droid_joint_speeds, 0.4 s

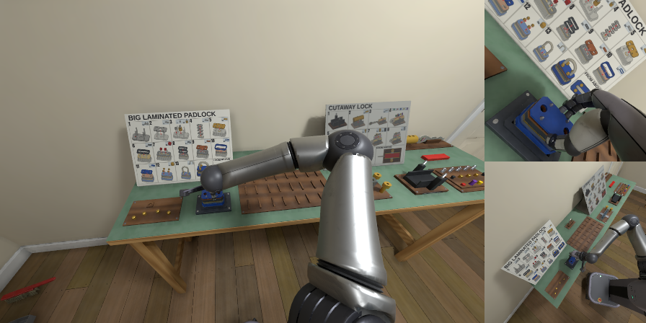R joints 130 48 45 119 -114 -66 101, 507 -166 68, 4 4 -100, 90 -44 2, 34, tips 12 16 104, 20 63 105, 5 63 105, -8 36 47. Torso joints 710. Base. Head -32 40. Camera 123 -47 543, 65 -41 -64, -53 -85 0

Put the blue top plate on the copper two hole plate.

[0.00, 0.00, -0.01, 0.00, -0.01, 0.00, 0.01, 0.75, -0.004, -0.012, 0.005, 0.001, 0.008, 0.003, 0.001, 0.007, 0.003, 0.000, 0.000, 0.000, 0.000, 0.000, 0.000, 0.000, 0.00, 0.00]
